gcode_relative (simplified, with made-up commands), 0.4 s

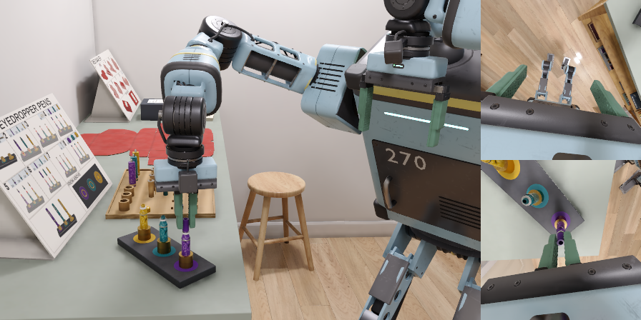R 556 -267 116, -1 -1 -100, -86 52 0, 12. L 363 42 326, 0 0 -100, 0 -100 0, 110. Base. Camera 1083 392 526, -68 -66 -32, -71 71 2

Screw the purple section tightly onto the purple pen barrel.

T1 G91 G1 X0.3 Y0.3 Z-0.6 A0.5 B0.1 C22.6 S27.2
